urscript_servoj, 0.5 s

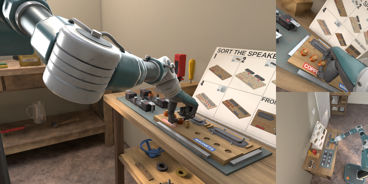R joints 27 67 -48 110 37 -52 47, 509 -292 25, 0 0 -100, 100 0 0, 10, tips 18 29 107, 19 63 109, 7 45 63, -10 43 56, -22 42 51. Torso joints 727. Base. Camera 58 -802 334, 46 84 -28, 88 -48 0
servoj([0.4691, 1.1740, -0.8293, 1.9133, 0.6505, -0.9082, 0.8263])
rq_move(229)
set_thumb([0.018, 0.029, 0.107])
set_index([0.019, 0.063, 0.109])
set_middle([0.007, 0.045, 0.063])
set_ring([-0.010, 0.043, 0.056])
set_little([-0.022, 0.042, 0.051])
set_torso([0.727])
set_base([0.000, 0.000, 0.0000])

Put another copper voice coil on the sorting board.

servoj([0.4704, 1.1741, -0.8291, 1.9127, 0.6527, -0.9092, 0.8246])
rq_move(216)
set_thumb([0.018, 0.025, 0.107])
set_index([0.019, 0.066, 0.109])
set_base([0.000, 0.000, -0.0002])
